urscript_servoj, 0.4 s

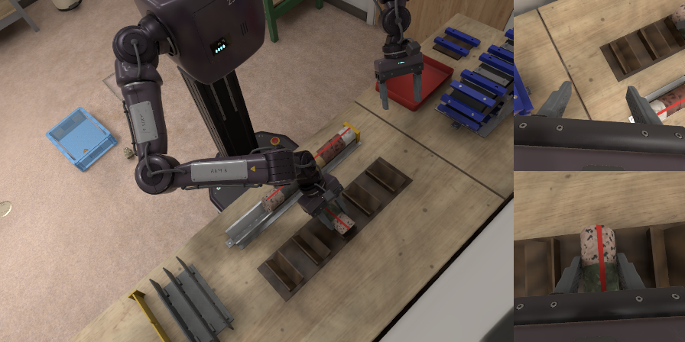R joints 55 32 -70 90 -55 -46 -58, 591 -82 46, 51 9 -85, 0 -99 -11, 47. L joints 96 77 -102 119 -48 -8 -83, 516 247 177, 49 -30 -82, -52 -85 0, 76. Torso joints 718. Base. Camera 861 -377 982, -49 22 -84, 64 75 -18
servoj([0.9532, 0.5624, -1.2134, 1.5655, -0.9606, -0.8055, -1.0184]) # right
rq_move(146) # right
servoj([1.6707, 1.3498, -1.7848, 2.0843, -0.8463, -0.1420, -1.4485]) # left
rq_move(79) # left
set_torso([0.718])
set_base([0.000, 0.000, 0.0000])

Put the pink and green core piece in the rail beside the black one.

servoj([1.0330, 0.6403, -1.1595, 1.6888, -1.1202, -0.6729, -1.1128]) # right
rq_move(176) # right
servoj([1.6712, 1.3517, -1.7846, 2.0869, -0.8467, -0.1429, -1.4481]) # left
set_base([0.000, 0.000, -0.0002])
